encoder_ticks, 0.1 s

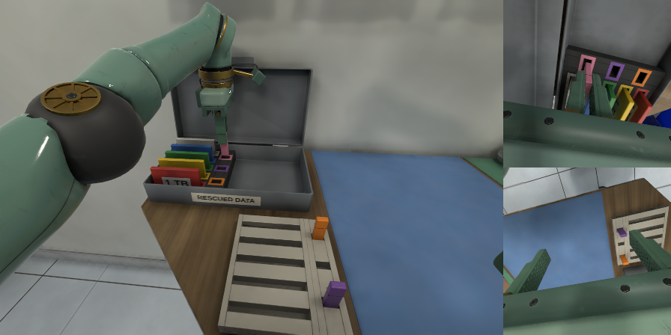R joints 157 41 -68 119 -95 145 -143, 377 -165 231, 0 0 -100, 0 100 0, 110. L joints 135 -6 -106 11 -114 127 -117, 763 121 91, 1 -2 -100, -100 -1 -1, 8. Torso joints 35. Base. Head 6 34. Camera 318 9 314, 82 8 -56, 10 -100 0
3832,2514,1277,3401,963,3696,421,110,3581,1978,840,2172,753,3496,714,8,35,0,0,2048,2113,2439

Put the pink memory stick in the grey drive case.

3832,2514,1277,3401,963,3695,421,110,3577,1977,840,2170,754,3493,715,0,35,0,0,2048,2114,2439
